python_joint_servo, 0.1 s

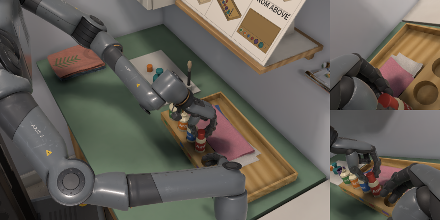R joints 23 53 -16 64 117 -81 -26, 526 -326 143, -42 67 -61, 85 52 0, 53, tips 17 12 124, 27 81 125, 6 81 125, -13 40 67. L joints 54 -1 -69 63 15 -69 75, 586 -176 117, -1 -2 -100, -100 8 1, 15, tips 17 -28 123, 25 -60 125, 6 -60 124, -14 -43 56. Torso joints 743. Camera 261 -930 991, 19 70 -69, 96 -27 -1
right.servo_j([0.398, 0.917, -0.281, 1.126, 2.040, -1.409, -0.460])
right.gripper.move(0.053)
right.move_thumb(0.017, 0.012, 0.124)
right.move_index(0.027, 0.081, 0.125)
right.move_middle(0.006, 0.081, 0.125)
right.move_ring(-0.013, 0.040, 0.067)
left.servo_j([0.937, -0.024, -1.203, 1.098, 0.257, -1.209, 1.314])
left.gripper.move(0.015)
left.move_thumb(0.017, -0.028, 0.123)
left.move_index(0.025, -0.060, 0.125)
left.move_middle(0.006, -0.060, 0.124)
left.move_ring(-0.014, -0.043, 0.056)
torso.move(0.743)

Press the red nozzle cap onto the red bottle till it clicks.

right.servo_j([0.397, 0.918, -0.280, 1.128, 2.041, -1.409, -0.458])
right.move_ring(-0.013, 0.041, 0.066)
left.servo_j([0.936, -0.022, -1.200, 1.106, 0.260, -1.217, 1.311])
left.gripper.move(0.001)
left.move_thumb(0.020, -0.053, 0.115)
left.move_index(0.024, -0.047, 0.120)
left.move_middle(0.006, -0.047, 0.119)
left.move_ring(-0.013, -0.042, 0.057)
